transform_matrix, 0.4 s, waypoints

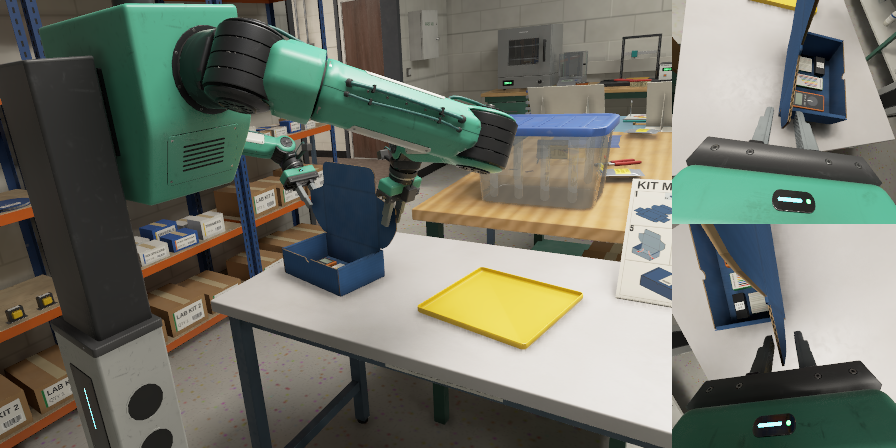R 586 -123 170, 2 34 -94, 99 -14 -3, 30. L 634 199 166, -13 -69 -72, -99 16 3, 31. Base. Camera -438 -880 590, 70 65 -31, 66 -75 -9
right matrix: 0.142 0.990 0.024 0.586 0.929 -0.142 0.340 -0.123 0.340 -0.026 -0.940 0.170; gripper: 0.030
left matrix: -0.088 -0.987 -0.134 0.634 -0.711 0.157 -0.686 0.199 0.698 0.035 -0.716 0.166; gripper: 0.031
base: 0.000 0.000 0.000

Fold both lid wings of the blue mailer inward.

right matrix: 0.143 0.989 0.028 0.585 0.929 -0.144 0.341 -0.123 0.341 -0.023 -0.940 0.170
left matrix: -0.088 -0.987 -0.132 0.632 -0.711 0.155 -0.685 0.199 0.697 0.034 -0.716 0.165
